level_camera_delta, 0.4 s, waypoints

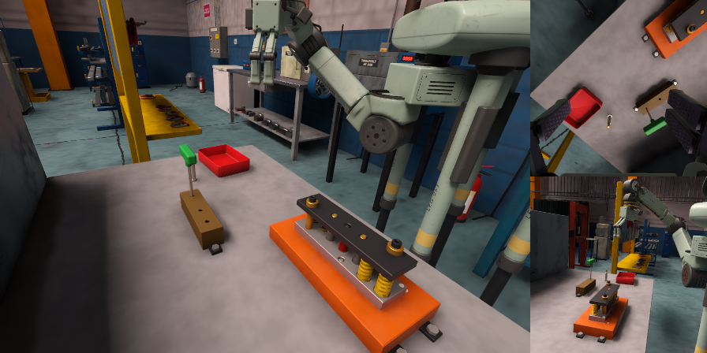R 7 68 609, 0 100 0, -17 0 -99, 120. Base. Camera 364, 1 45 89, 100 -3 0

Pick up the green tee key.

R448532474500587500472 B500500500
